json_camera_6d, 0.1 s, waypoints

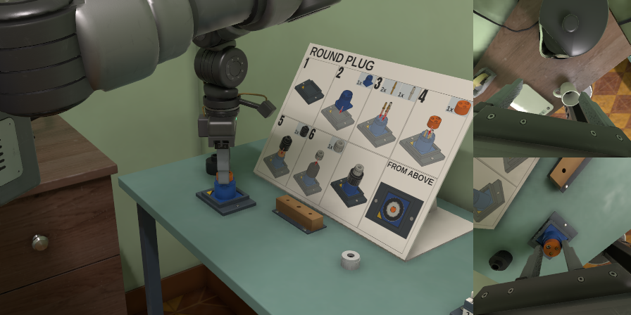R -23 28 1069, 2 92 38, -4 39 -92, 39. L -645 -222 1143, 2 92 39, 91 15 -39, 110. Base. Camera 502, -2 -92 -39
{"right": {"position": [-0.023, 0.028, 1.069], "rotation": [0.999, -0.005, -0.041, -0.036, 0.385, -0.922], "gripper": 0.039}, "left": {"position": [-0.645, -0.222, 1.143], "rotation": [0.419, -0.360, 0.833, 0.908, 0.145, -0.394], "gripper": 0.110}, "base": [0.000, 0.000, 0.000]}

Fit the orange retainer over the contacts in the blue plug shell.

{"right": {"position": [-0.024, 0.028, 1.069], "rotation": [0.999, -0.005, -0.041, -0.036, 0.385, -0.922], "gripper": 0.042}, "left": {"position": [-0.645, -0.222, 1.143], "rotation": [0.419, -0.360, 0.833, 0.908, 0.145, -0.394], "gripper": 0.110}, "base": [0.000, 0.000, 0.000]}
